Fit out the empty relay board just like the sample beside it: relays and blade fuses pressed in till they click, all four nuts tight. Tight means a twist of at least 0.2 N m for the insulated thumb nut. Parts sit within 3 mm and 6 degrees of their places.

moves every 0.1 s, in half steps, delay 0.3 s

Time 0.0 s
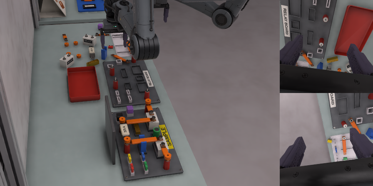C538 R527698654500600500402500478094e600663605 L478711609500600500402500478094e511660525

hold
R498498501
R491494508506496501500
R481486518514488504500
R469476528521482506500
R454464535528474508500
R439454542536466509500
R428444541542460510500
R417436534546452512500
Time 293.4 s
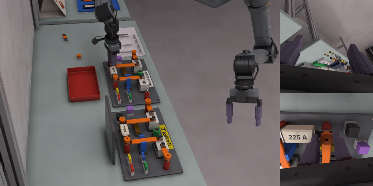C538 R473752635500600500450500586031e453646696 L607717488507586449582466454094e649698589

R500500500500398500500e495486491
R500500500500398500500
R500500498500404500500
R500500500500440500500
hold
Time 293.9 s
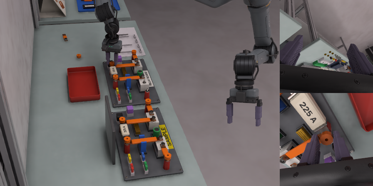C538 R473752635500600500400500506031e452643694 L607717488507586449582466454094e649698589

R500500502500498500500
hold
hold
hold
R500500500500500500469
hold
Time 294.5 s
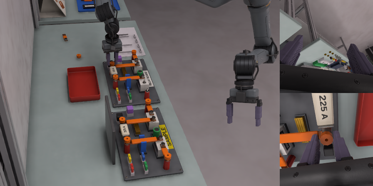C538 R473752635500600500405500470031e451641693 L607717488507586449582466454094e649698589

hold
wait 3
R500500500500524500500
R500500500500566500500
R500500500500594500500e501504506
R500500500500602500500
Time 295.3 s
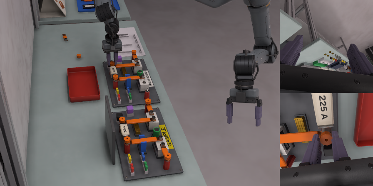C538 R473752635500600500405500470026e451641693 L607717488507586449582466454094e649698589

R500500500500602500500
R502500500500602500500
R502500500500604500500
R502500500500604500500
R502500500500604500500
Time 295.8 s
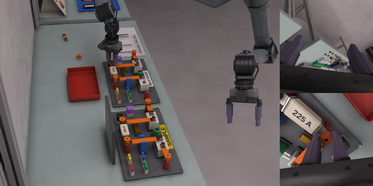C538 R473752635500600500418500557026e452644695 L607717488507586449582466454094e649698588

R502500500500604500500e502506504
R502500500500604500500
R502500498500602500500
R502500498500602500500
R502500498500604498500
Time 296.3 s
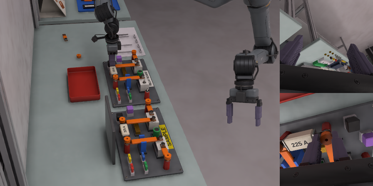C538 R473752635500600500493500600026e454647697 L607717488507586449582466454094e649698589

R502500498498604500500e503504506
R502500498498604500500
R502500498500604500500
R502500498500604500500
R502500498498602500500
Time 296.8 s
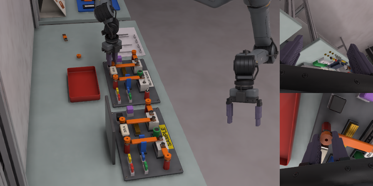C538 R473752635500600500579500561026e455649698 L607717488507586449582466454094e649698588

R500500498498602500500
R500500498498604500500
R500500498500604500500e502504504
R500498498500604500500
R500498498500604500500
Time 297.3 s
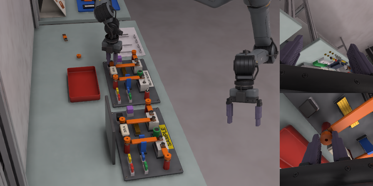C538 R473752635500600500595500468026e457652700 L607717488507586449582466454094e649698589

R500498498498580500500
R500498498500538500500
hold
hold
R500498498500500500510
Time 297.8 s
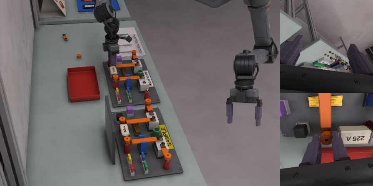C538 R473752635500600500532500405026e458655701 L607717488507586449582466454094e649698589

R500498498500500500505
hold
hold
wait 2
R500502502500492500500
R500502502500456500500
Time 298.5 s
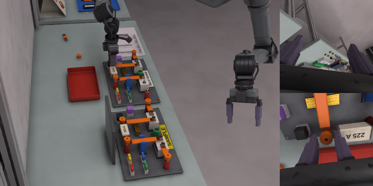C538 R473752635500600500527500404032e458655701 L607717488507586449582466454094e649698589

R500500502500418500500
R500500500500400500500e491486495
R500500500500396500500
R500500500500398500500
R500500500500398500500
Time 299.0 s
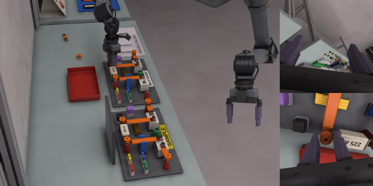C538 R473752635500600500565500424031e458654701 L607717488507586449582466454094e649698589

R500500500500396500500
R500500500500398500500e493488493
R500500500500398500500
R500500500500396500500
R500500500500396500500
